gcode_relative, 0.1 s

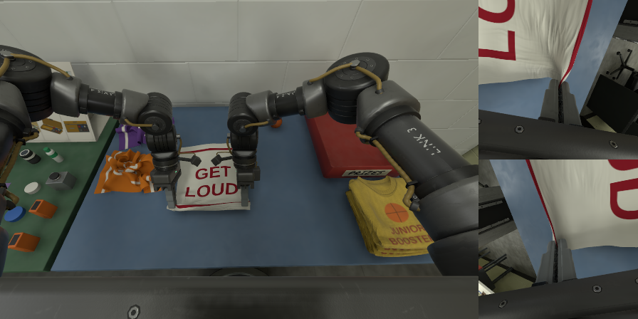R 372 -17 858, -57 -1 -82, 82 2 -57, 3. L 365 207 859, -57 -1 -82, -82 -2 57, 3. Base. Head 0 54. Camera 123 0 1430, 58 0 -81, 0 -100 0

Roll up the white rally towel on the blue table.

T1 G91 G1 X-6.8 Y-0.2 Z-3.1 A-0.2 B0.6 C0.0 S1.5
T2 G91 G1 X-7.0 Y-0.6 Z-2.9 A0.0 B0.5 C0.0 S4.9
